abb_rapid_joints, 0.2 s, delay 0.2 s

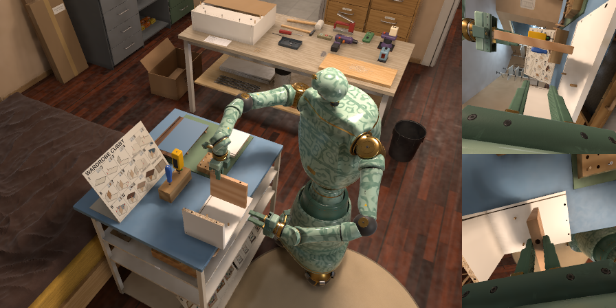R joints 109 12 -99 56 -116 109 67, 611 -112 226, 2 -3 -100, -85 -53 -1, 15. L joints 60 45 -81 85 17 34 114, 571 92 126, 49 -87 4, 6 -1 -100, 34. Torso joints 271. Base. Camera 1232 992 1562, -38 -62 -69, -85 53 0
T_ROB_R: MoveAbsJ [109.2,11.9,-98.9,56.1,-115.8,109.1,66.7], vmax, fine, tool0;
T_ROB_R: g_MoveTo 15.5;
T_ROB_L: MoveAbsJ [60.2,44.7,-81.3,85.1,16.8,33.7,113.7], vmax, fine, tool0;
T_ROB_L: g_MoveTo 33.8;
Set_torso [270.6];
Set_base [0.0,0.0,0.0];

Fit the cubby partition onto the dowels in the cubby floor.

T_ROB_R: MoveAbsJ [109.6,15.4,-98.2,61.5,-115.9,108.7,69.0], vmax, fine, tool0;
T_ROB_R: g_MoveTo 0.0;
T_ROB_L: MoveAbsJ [59.0,45.1,-80.0,88.1,17.8,30.9,112.5], vmax, fine, tool0;
Set_base [36.9,1.1,2.7];
